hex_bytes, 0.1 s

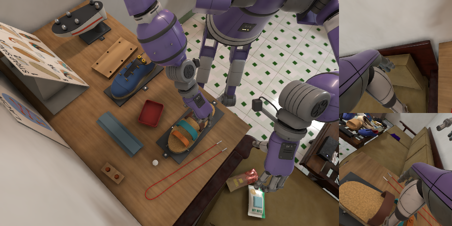R 140 694 281, -1 100 -2, 73 0 -69, 71, tips 15 -12 123, 16 105 124, 6 44 76, -10 40 66. L 272 554 81, 0 100 0, 8 0 100, 96, tips 15 12 123, 21 -106 124, 4 -106 125, -13 -107 122. Base. Camera 814, 4 92 38, 100 -5 0

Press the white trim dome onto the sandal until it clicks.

7C77E97CE80080080E5E38008428077FD7BB804800800800800800800800800800800800800000800800800800800800800800800800800800800800800
